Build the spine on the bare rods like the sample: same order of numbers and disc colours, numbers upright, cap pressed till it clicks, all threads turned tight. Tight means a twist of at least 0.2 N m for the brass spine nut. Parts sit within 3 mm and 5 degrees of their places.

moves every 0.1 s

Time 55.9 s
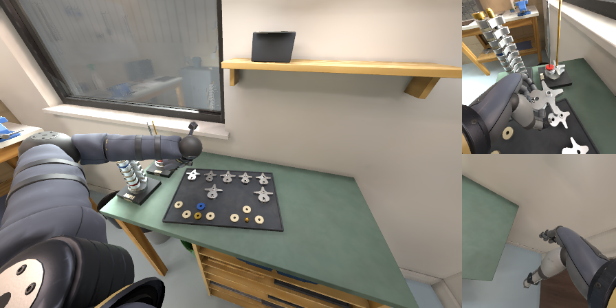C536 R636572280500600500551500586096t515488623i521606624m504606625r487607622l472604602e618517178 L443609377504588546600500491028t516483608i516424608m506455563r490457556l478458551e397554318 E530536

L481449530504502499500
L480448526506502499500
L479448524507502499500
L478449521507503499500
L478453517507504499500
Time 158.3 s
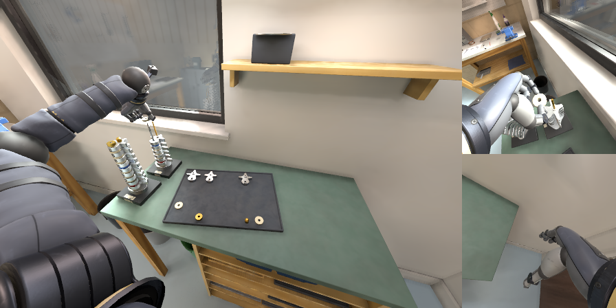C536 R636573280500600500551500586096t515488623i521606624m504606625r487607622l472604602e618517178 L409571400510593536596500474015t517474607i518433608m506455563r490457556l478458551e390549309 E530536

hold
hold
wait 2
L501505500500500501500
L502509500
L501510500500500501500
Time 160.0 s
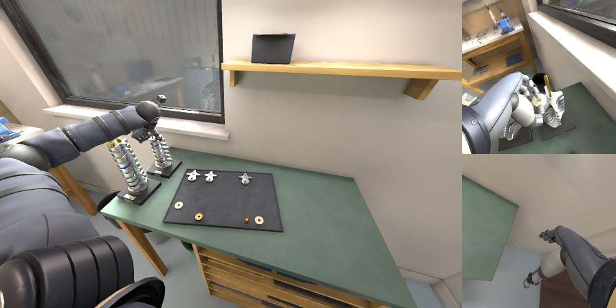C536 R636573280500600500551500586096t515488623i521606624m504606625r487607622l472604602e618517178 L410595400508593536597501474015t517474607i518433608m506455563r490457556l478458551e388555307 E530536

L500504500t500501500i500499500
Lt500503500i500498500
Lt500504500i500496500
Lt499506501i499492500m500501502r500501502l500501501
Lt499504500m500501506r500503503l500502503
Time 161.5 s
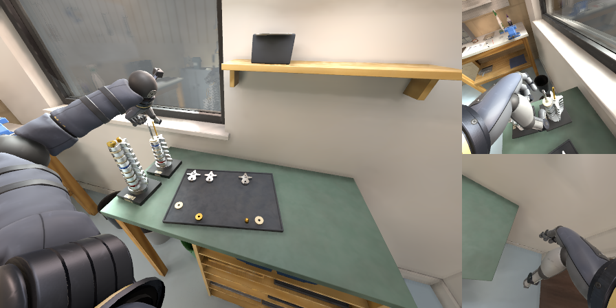C536 R636573280500600500551500586096t515488623i521606624m504606625r487607622l472604602e618517179 L418571394509592538597501476030t516484607i516422607m506456574r490460566l478461559e389551309 E530536

L536508496503496498500l501500500
L536521495504496498500
L533533494503497498500
L529542493502497499500
L524547492501496499500
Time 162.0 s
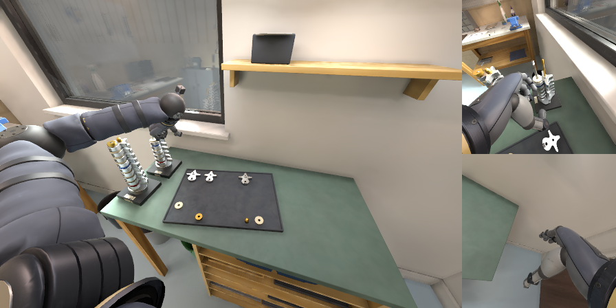C536 R636573280500600500551500586096t515488623i521606624m504606625r487607622l472604602e618517179 L434584391508590544599500483030t516484607i516422607m506456574r490460566l479461559e395548314 E530536

L521548492501496499500
L519548492500497500500
L519549491500498500500
L518549490500497500500e519502516
L517548490500497500500
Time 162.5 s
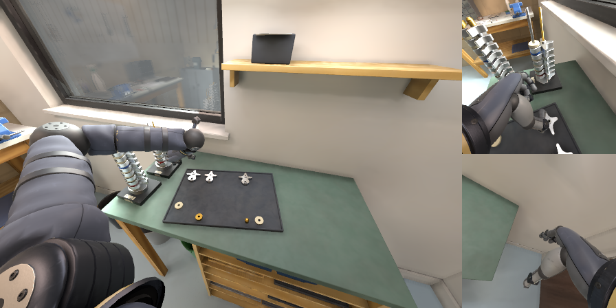C536 R636573280500600500551500586096t515488623i521606624m504606625r487607622l472604602e618517178 L445611386505589545599500489030t516484607i516422607m506456574r490460566l479461559e403550322 E530536

L516546489500498500500
L514543489
L510532492500499500500
L506521494
L503510496
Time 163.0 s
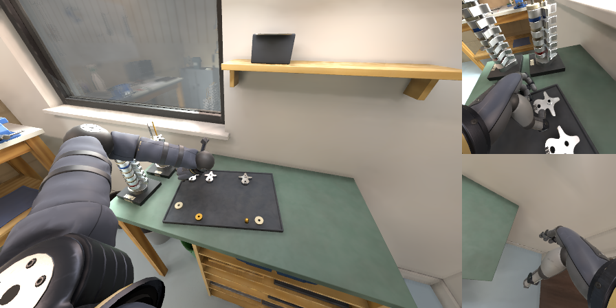C536 R636573280500600500551500586096t515488623i521606624m504606625r487607622l472604602e618517178 L452632381503589546600501492030t516484607i516422607m506456574r490460566l479461559e411555328 E530536

hold
L500500500
hold
hold
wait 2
L500510499
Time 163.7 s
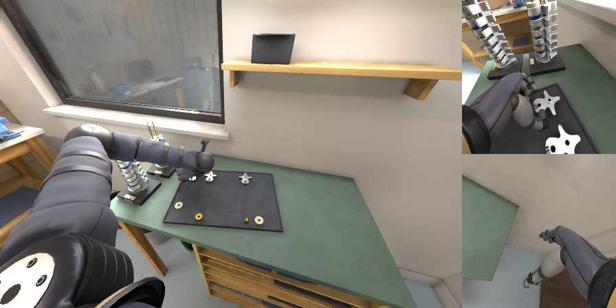C536 R636573280500600500551500586096t515488623i521606624m504606625r487607622l472604602e618517178 L452632381503589545600500492030t516484607i516422607m506456574r490460566l479461559e412555329 E530536

L500520499
L500521500
L500517501
L500510500
hold
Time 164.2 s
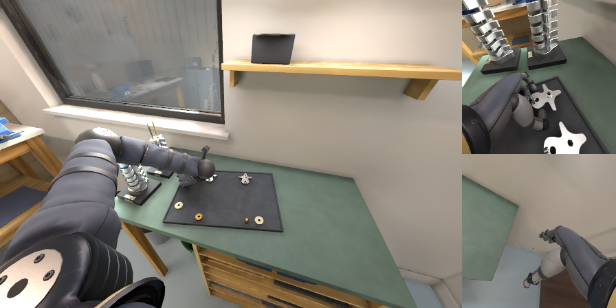C536 R636573280500600500551500586096t515488623i521606624m504606625r487607622l472604602e618517178 L452641381503589546600501492030t516484607i516422607m506456573r490460566l479461559e414558330 E530536

Lt500497499i500503500
Lt500497500
Lt501493499i501507499m500500498r500500498l500500498e496504498
Lt501490498i502510497m500500497r500500497
Lt501501500i500499501m500500502r500500501l500500501
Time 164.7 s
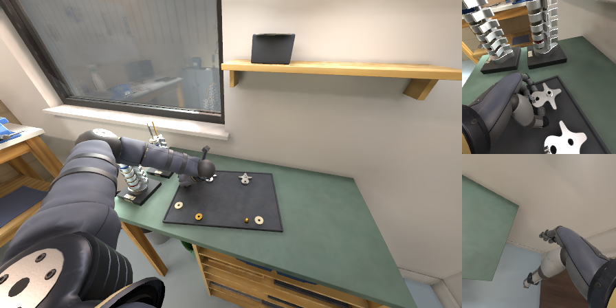C536 R636573280500600500551500586096t515488623i521606624m504606625r487607622l472604602e618517179 L452641381504589545600500492021t517478606i517429606m506456571r490460564l479461558e414559330 E530536

Li499496501
Lt499499500i500503500m500500503r500500501l500500501
Lt499493498i501510497m500500498r500500497l500500498
Lt500489497i502513495m500500497l501500497
Lt500494499i501507498m500500497r500500497l501499497
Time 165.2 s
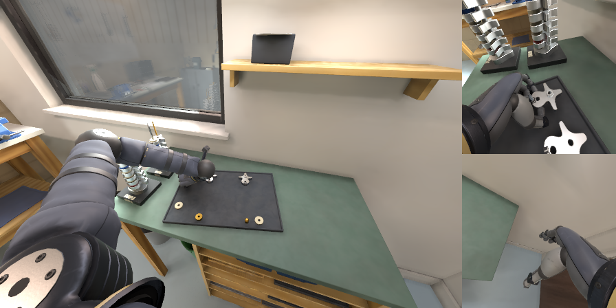C536 R636573280500600500551500586096t515488623i521606624m504606625r487607622l472604602e618517178 L452641381503589545600500492021t517479606i517429607m506456571r490460563l479461558e414559330 E530536

Lt500492499i501509498m500500497r500500497l501499497
Lt500491498m500500497
Lt501490497i502511496m500500497r500500497l500500498
Lt501488497i502512496m500500497l500500498
Lm500500497r500499497l500499498
Lm500500497l500499498
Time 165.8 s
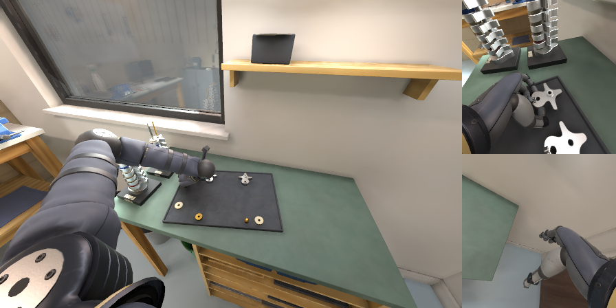C536 R636573280500600500551500586096t515488623i521606624m504606625r487607622l472604602e618517179 L452641381503589545600500492021t517479607i517429607m506456566r490460559l479460553e414559330 E530536

Lm500499498l500499498
Lr500499499
hold
hold
L499490500r499499499
L499477500
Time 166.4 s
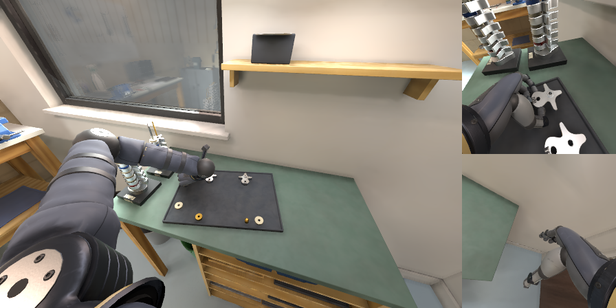C536 R636573280500600500551500586096t515488623i521606624m504606625r487607622l472604602e618517178 L451638381503589545600500492021t517479607i517429608m506455563r490458556l478459551e413558330 E530536

L499462502
L497451503
L494445506500501500500
L491442509501501500500
L487442510502502499500
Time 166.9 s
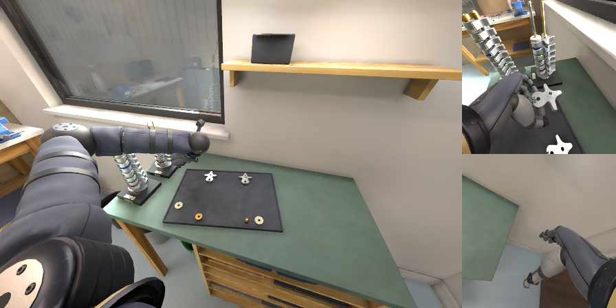C536 R636573280500600500551500586096t515488623i521606624m504606625r487607622l472604602e618517178 L448610384505589546600500490021t517479607i517429608m506455563r490458556l478459551e405552324 E530536

L484443510502502499500
L479445511503503499500
L475447512504504499500
L470449511504504499500
L466451511504505500500
